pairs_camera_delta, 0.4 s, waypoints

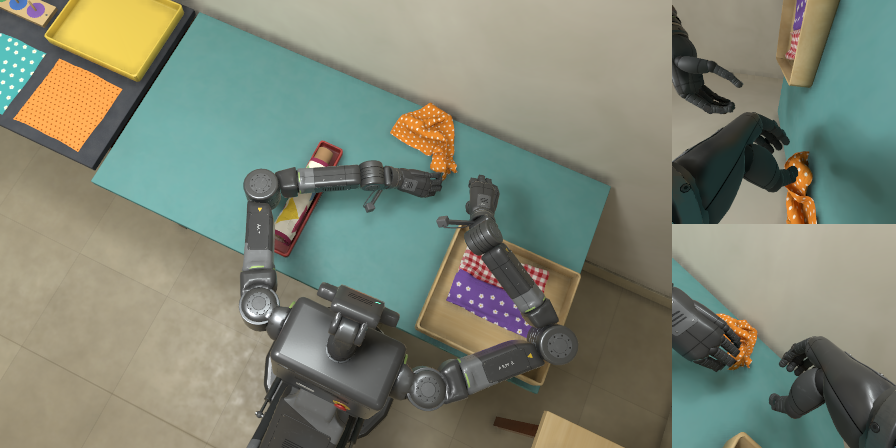R 377 -78 1524, 6 -3 100, 20 -98 -4, 44, tips 14 17 124, 21 76 126, 4 77 125, -12 76 122, -28 78 110. L 272 -128 1649, 47 -28 84, -83 -46 31, 34, tips 15 -22 124, 21 -72 125, 4 -72 125, -13 -72 122, -28 -75 110. Base. Camera 1626, 1 -28 -96

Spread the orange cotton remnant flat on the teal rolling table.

R: position x=+0 y=+0 z=-1 rotation rx=-0.8 ry=-0.2 rz=+0.1 thumb thumb_x=+0 thumb_y=+0 thumb_z=+0 index index_x=+0 index_y=+0 index_z=+0 middle middle_x=+0 middle_y=-1 middle_z=+0 ring ring_x=+0 ring_y=+0 ring_z=+0 little little_x=+0 little_y=+0 little_z=+0 | L: position x=+21 y=+7 z=+25 rotation rx=+7.0 ry=+0.9 rz=+12.3 grip=-3 thumb thumb_x=+0 thumb_y=-1 thumb_z=+0 index index_x=+0 index_y=+0 index_z=+0 middle middle_x=+0 middle_y=+0 middle_z=+0 ring ring_x=+0 ring_y=+1 ring_z=+0 little little_x=+1 little_y=+2 little_z=+0 | base forward=+1 left=+1 turn_left=+0.0
